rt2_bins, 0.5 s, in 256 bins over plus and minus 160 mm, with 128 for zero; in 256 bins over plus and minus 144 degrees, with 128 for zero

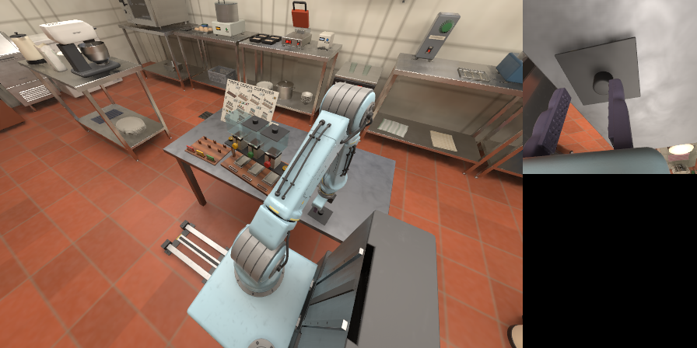R -35 -393 61, -1 0 -100, -14 -99 0, 42. Base. Camera -20 119 778, 34 -55 -76, -85 -52 0

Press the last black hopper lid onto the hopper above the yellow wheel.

0 111 130 104 128 128 128 106 128 128 128
